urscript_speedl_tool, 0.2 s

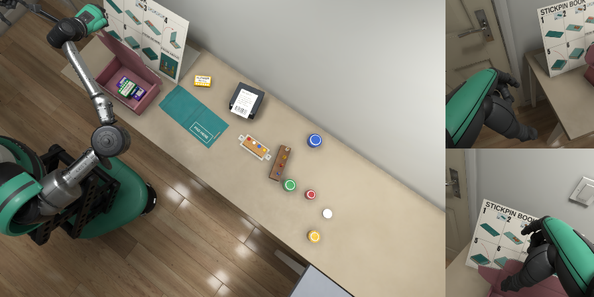R -451 838 649, -21 91 36, 58 -18 79, 63, tips 15 -6 124, 15 100 125, 6 43 74, -10 40 66, -21 39 59. L -815 933 764, 39 88 -28, -59 1 -81, 57, tips 15 2 125, 17 -97 126, 6 -44 89, -10 -39 73, -21 -37 63. Base. Camera 1162, 0 97 23, 100 0 0

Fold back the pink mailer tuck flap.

speedl(in_tool([0.000, 0.000, 0.000, 0.00, 0.00, 0.00]), a=5) # right
rq_move(89) # right
set_thumb([0.000, 0.000, 0.000]) # right
set_index([0.000, 0.000, 0.000]) # right
set_middle([0.000, 0.000, 0.000]) # right
set_ring([0.000, 0.000, 0.000]) # right
set_little([0.000, 0.000, 0.000]) # right
speedl(in_tool([0.000, 0.000, 0.000, 0.00, 0.00, 0.00]), a=5) # left
rq_move(0) # left
set_thumb([0.000, 0.024, -0.004]) # left
set_index([0.009, -0.027, -0.007]) # left
set_middle([-0.007, -0.244, 0.097]) # left
set_ring([-0.010, -0.252, 0.153]) # left
set_little([-0.033, -0.214, 0.180]) # left
set_base([0.000, 0.000, 0.00])
